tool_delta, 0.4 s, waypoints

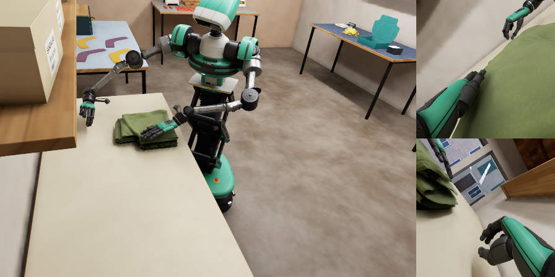R -565 897 1384, -1 71 -71, 39 -65 -66, 13, tips 15 33 124, 23 61 125, 7 61 125, -10 40 66, -21 39 60. L -182 923 1318, -28 94 -17, 83 33 45, 28, tips 55 -104 74, 27 -143 97, 4 -151 106, -18 -145 98, -40 -123 85. Base. Camera 1748, 5 56 83, 100 -9 0

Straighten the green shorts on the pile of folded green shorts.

R500501500500501500501t500499500i500501500m500501500r500500501l500500499 L499508521500501500501t500500500i500500501m500497496r500501499l500500500 B500500500
